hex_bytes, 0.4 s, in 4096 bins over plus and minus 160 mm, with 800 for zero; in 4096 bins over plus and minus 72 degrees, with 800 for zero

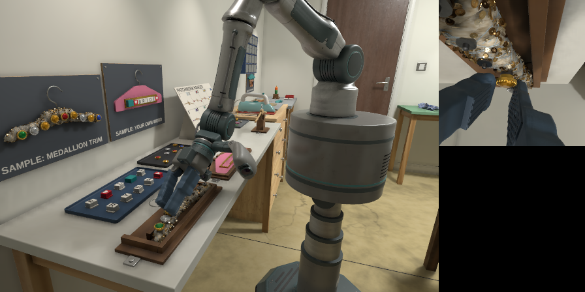R -107 293 509, -42 61 -68, 76 -17 -63, 18. Base. Camera 350, 0 29 96, 100 0 0

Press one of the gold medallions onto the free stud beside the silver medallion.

76F81179A7FF7EC7F79FC800800800
